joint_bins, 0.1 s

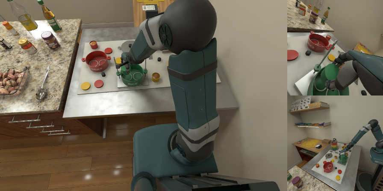R joints -24 25 121 -6 13, 536 237 132, 0 14 -99, 97 24 3, 53, tips 15 12 124, 24 80 125, 6 81 125. Torso joints 712. Base. Head -4 62. Camera 3 168 764, 47 -3 -88, -7 -100 0

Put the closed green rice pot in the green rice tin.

128 135 129 120 128 102 128 128 128 128 128 128 128 128 128 128 128 128 128 128 128
